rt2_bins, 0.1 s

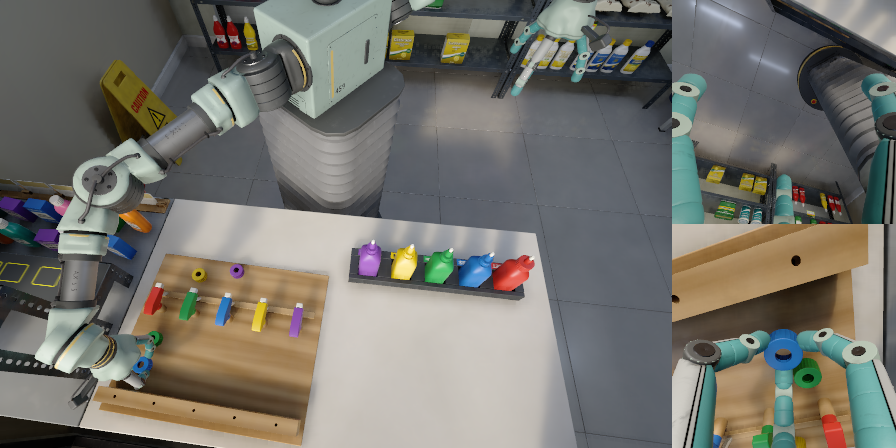R 189 -809 56, 2 -4 -100, -98 18 -2, 29, tips 0 -23 146, 19 11 146, -20 11 146. L 451 198 416, 0 0 -100, 0 -100 0, 142, tips 0 82 147, 71 -41 147, -71 -41 147. Base. Camera 581 -548 879, -34 34 -88, 72 69 -1

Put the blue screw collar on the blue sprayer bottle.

0 143 145 135 128 129 146 231 128 129 127 127 127 127 130 127 127 128 128 128 128 128 128 0 128 128 128 128 128 128 128 128 128 128 128 128
